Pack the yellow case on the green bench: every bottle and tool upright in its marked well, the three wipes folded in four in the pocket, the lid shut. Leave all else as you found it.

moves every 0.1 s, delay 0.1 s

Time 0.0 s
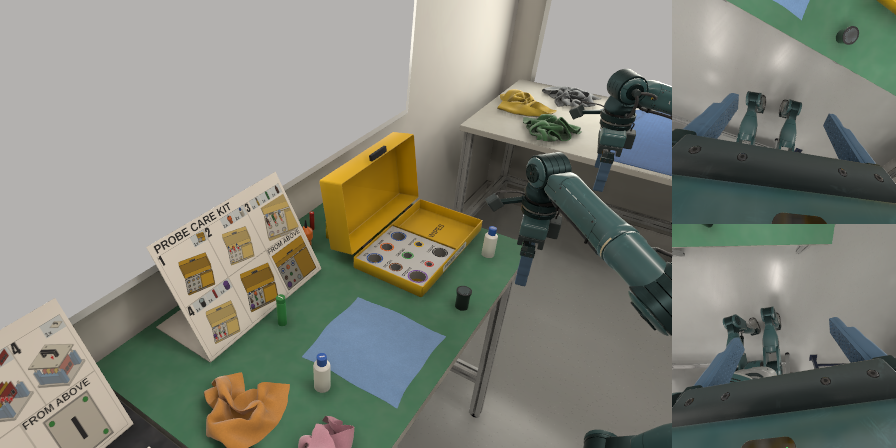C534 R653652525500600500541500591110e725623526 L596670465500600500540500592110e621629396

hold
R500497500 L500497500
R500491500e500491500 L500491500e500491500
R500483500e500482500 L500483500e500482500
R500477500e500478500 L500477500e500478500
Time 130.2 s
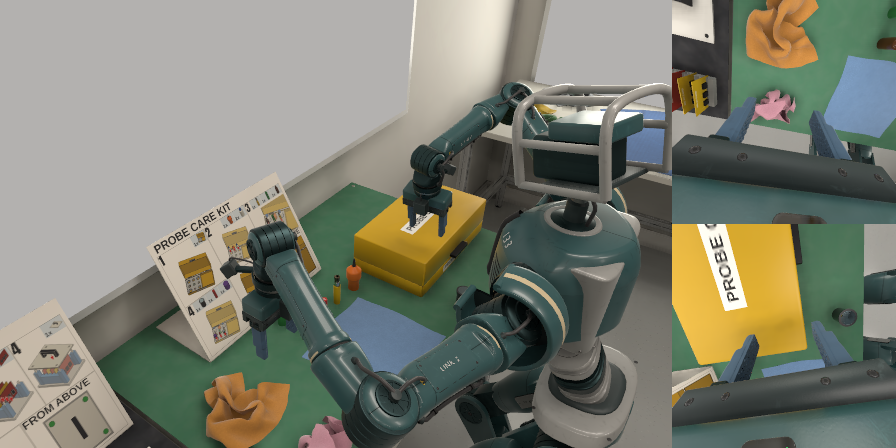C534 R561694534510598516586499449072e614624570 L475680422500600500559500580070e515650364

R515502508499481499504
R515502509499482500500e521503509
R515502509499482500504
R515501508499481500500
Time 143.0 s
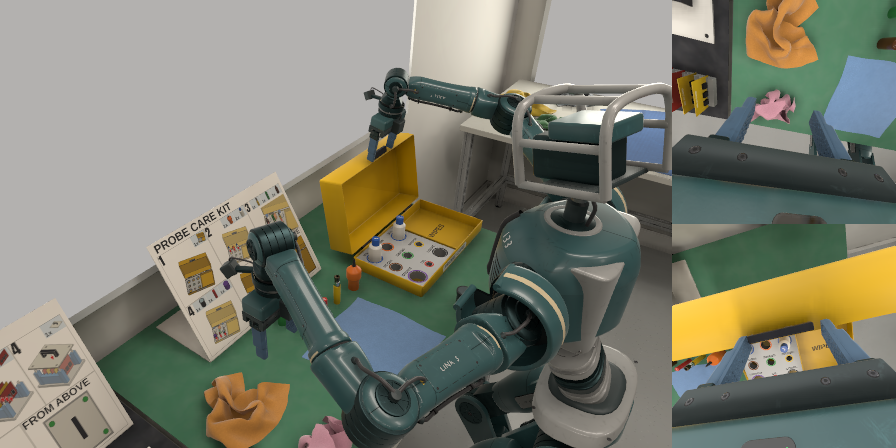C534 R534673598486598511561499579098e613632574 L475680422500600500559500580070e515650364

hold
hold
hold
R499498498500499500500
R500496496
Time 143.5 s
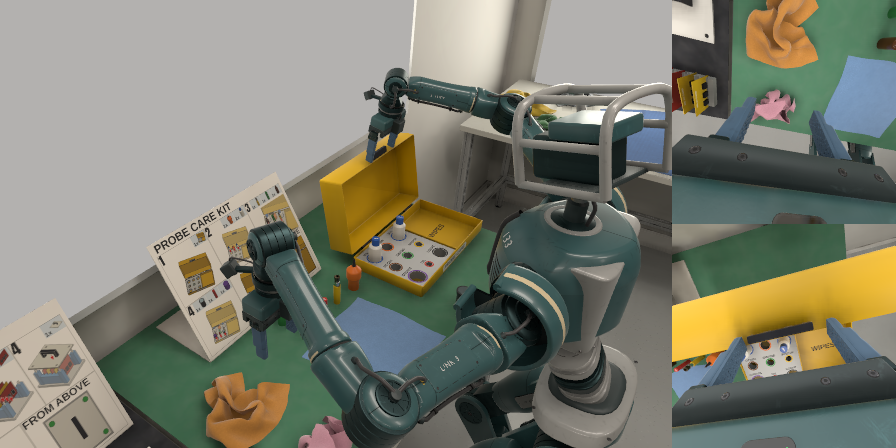C534 R533673598486598512561499579103e613632574 L475680422500600500559500581070e515650364

R502492495499499500500
R505490495
R507487493
R508487488
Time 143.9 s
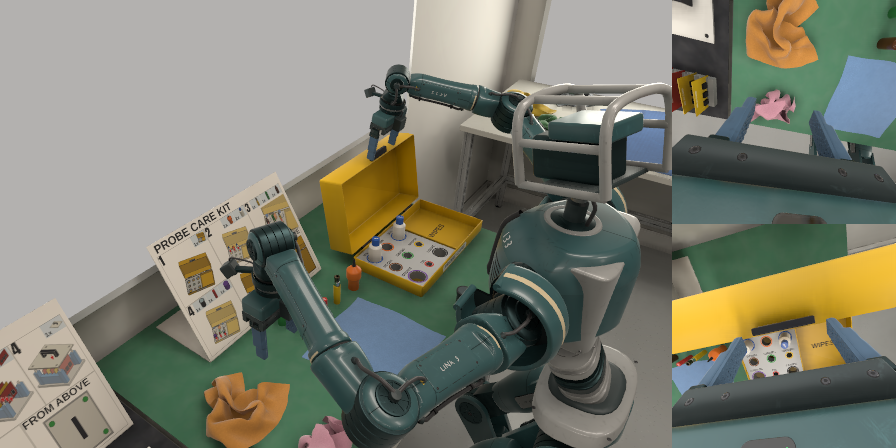C534 R535669595486598511560500580103e614630574 L475680422500600500559500581070e515650364

R507494477
R505502466
R503507462e506495500
R501509461e503494498
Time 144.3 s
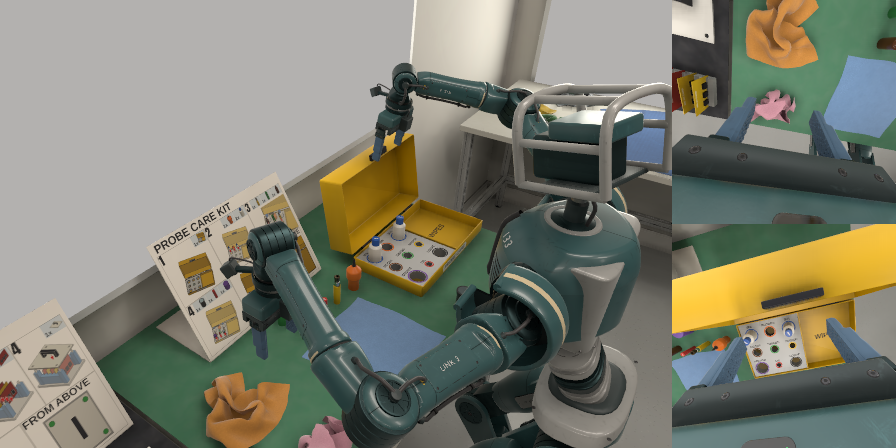C534 R537667584486598511560500580103e618628574 L475680422500600500559500581070e515650364

R500512461
R498513462500500499497
R495515464499500499500
R491517465498500499497
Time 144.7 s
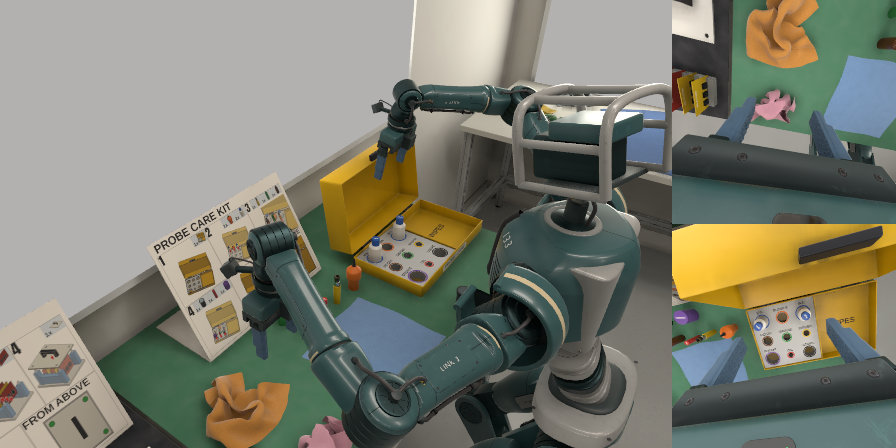C534 R536672567487598511560499580100e616627573 L475680422500600500559500581070e515650364

R488520467498500497500
R485521469498500497497
R483522472497499497500
R482523474497499497497e474506488
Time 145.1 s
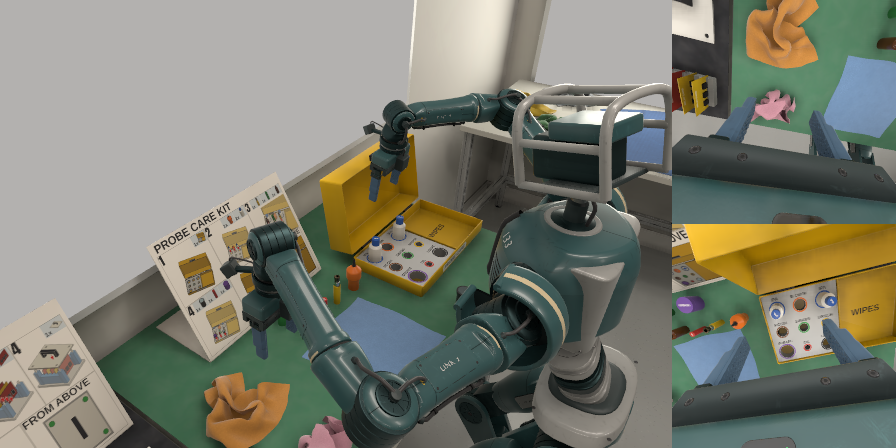C534 R530681552491599508560499580094e606630569 L475680422500600500559500581070e515650364

R481524474498500497500e473507486
R481523473498500497497e473509485
R481523474497500497500e473511484
R481524474497500497497
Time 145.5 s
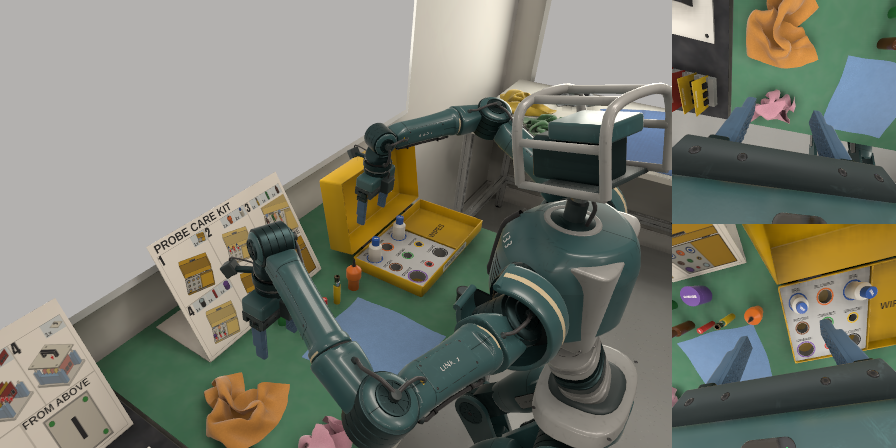C534 R522691540496600504560499580088e593633562 L475680422500600500559500581070e515650364

R482525475498499498500
R484526477498499498497
R489526484498500498500
R493524491499500499497
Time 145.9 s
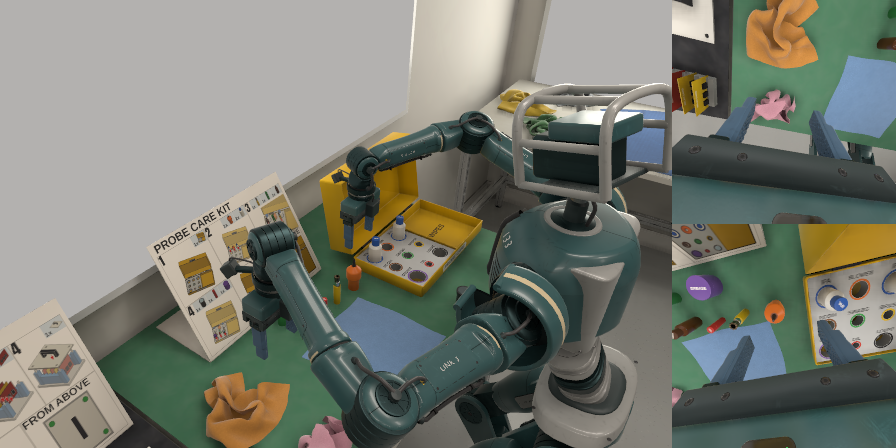C534 R515703530500600501559499581082e584640556 L475680421500600500559500581070e515650364

R496523496
R499522499500500501497
R500519500
R500515501500500500497
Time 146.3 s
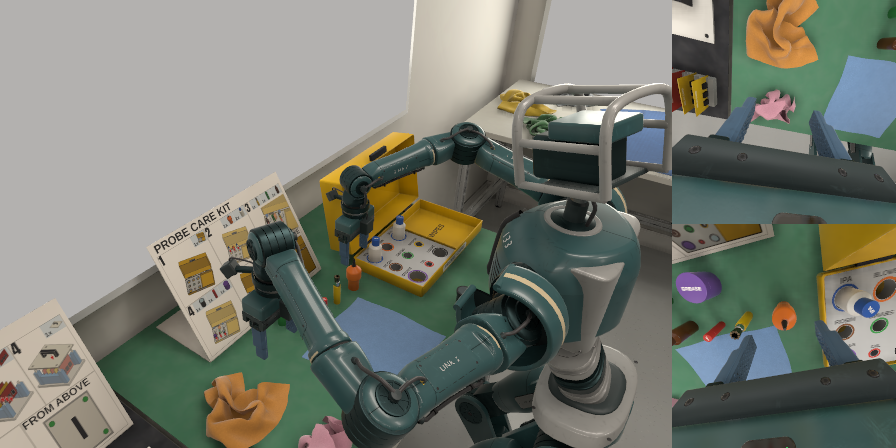C534 R513713528500600500560500580076e582645555 L475680422500600500559500581070e515650364

R500511500
R500506500500500500497
hold
R500501500500500500497
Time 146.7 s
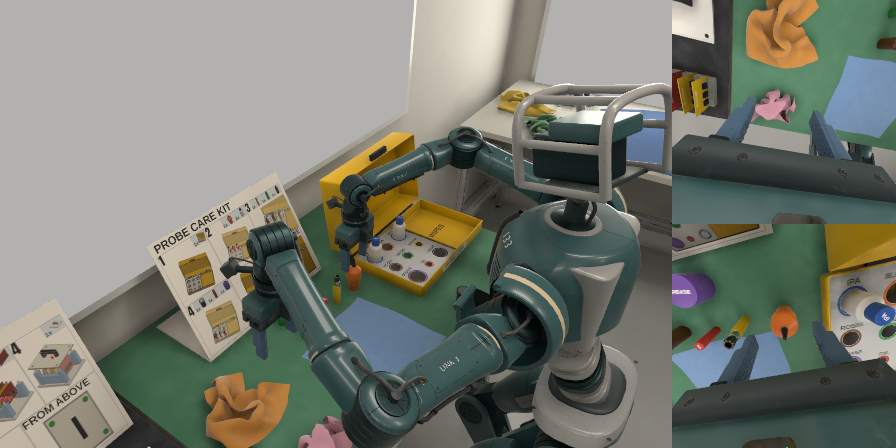C534 R513717528501600500560500580070e581647555 L475680422500600500559500581070e515650364

hold
R500500500500500500497
hold
R500501500
